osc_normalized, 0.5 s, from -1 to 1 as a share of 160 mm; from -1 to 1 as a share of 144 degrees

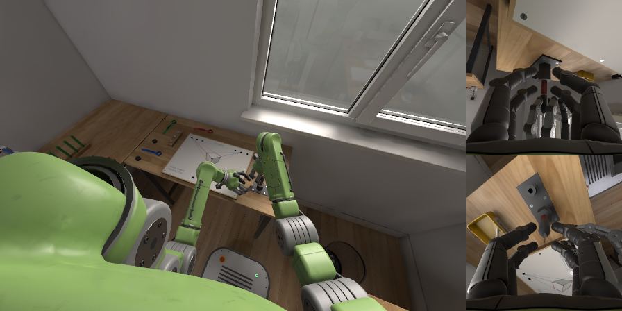R 508 44 108, 0 0 -100, -89 45 0, 23, tips 19 -20 146, 18 20 147, -18 20 146, -18 -20 146. L 458 93 75, 36 -61 -71, 86 51 0, 24, tips 18 20 147, 18 -20 147, -18 -20 147, -18 20 147. Base. Camera 102 28 809, 55 21 -81, 36 -93 0

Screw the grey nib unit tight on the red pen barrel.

[-0.120, -0.018, -0.001, 0.001, 0.002, 0.429, 0.63, 0.000, 0.000, 0.000, 0.000, 0.000, 0.000, 0.000, 0.000, 0.000, 0.000, 0.000, 0.000, 0.000, 0.000, 0.000, 0.000, 0.000, 0.000, 0.62, 0.000, 0.000, 0.000, 0.000, 0.000, 0.000, 0.000, 0.000, 0.000, 0.000, 0.000, 0.000, 0.000, 0.000, 0.000]
